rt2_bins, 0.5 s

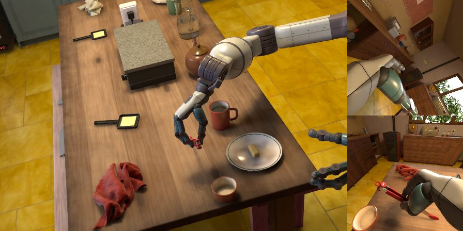R 937 -18 131, 2 48 -88, 99 -13 -5, 8, tips 21 41 152, 30 68 154, 7 71 153. L 691 358 313, 92 -39 1, -39 -91 13, 119, tips 21 13 152, 30 -130 154, 6 -130 154. Camera 1119 1114 1153, -9 -78 -62, -96 23 -15

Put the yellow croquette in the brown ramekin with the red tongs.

0 102 133 161 201 127 126 255 128 128 128 128 128 128 128 128 128 128 128 128 128 128 128 0 128 128 128 128 128 128 128 128 128
